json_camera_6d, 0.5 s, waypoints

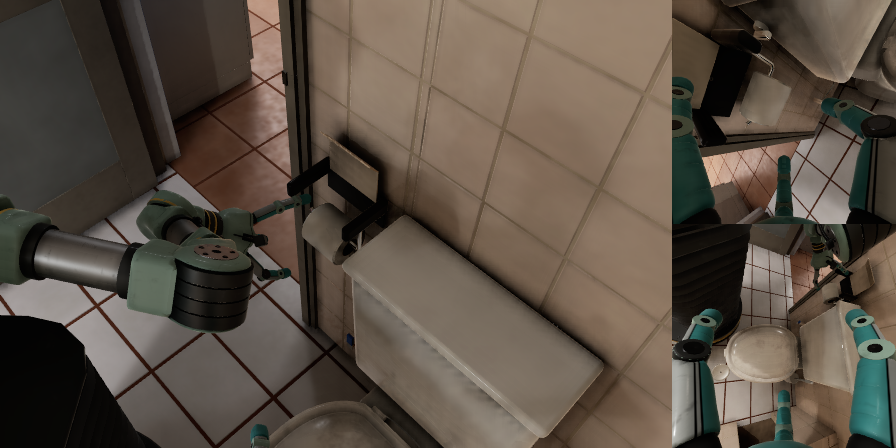R -97 294 639, -19 -12 97, 95 -29 14, 142, tips 0 -82 147, 71 41 147, -71 41 147. L -102 37 1158, 70 19 69, 15 91 -39, 127, tips 0 55 146, 89 -51 135, -50 -29 146. Camera 1207, 0 -63 -78
{"right": {"position": [-0.097, 0.294, 0.639], "rotation": [-0.262, -0.950, -0.171, 0.947, -0.287, 0.145], "gripper": 0.142, "thumb": [0.000, -0.082, 0.147], "index": [0.071, 0.041, 0.147], "middle": [-0.071, 0.041, 0.147]}, "left": {"position": [-0.102, 0.037, 1.158], "rotation": [0.700, -0.375, -0.608, 0.147, 0.908, -0.392], "gripper": 0.127, "thumb": [0.000, 0.055, 0.146], "index": [0.089, -0.051, 0.135], "middle": [-0.050, -0.029, 0.146]}}

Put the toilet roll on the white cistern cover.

{"right": {"position": [-0.097, 0.293, 0.639], "rotation": [-0.263, -0.950, -0.170, 0.947, -0.288, 0.144], "gripper": 0.142, "thumb": [0.000, -0.082, 0.147], "index": [0.071, 0.041, 0.147], "middle": [-0.071, 0.041, 0.147]}, "left": {"position": [-0.067, 0.041, 1.259], "rotation": [0.367, -0.358, -0.859, 0.131, 0.934, -0.333], "gripper": 0.127, "thumb": [0.000, 0.055, 0.146], "index": [0.089, -0.051, 0.135], "middle": [-0.050, -0.029, 0.147]}}
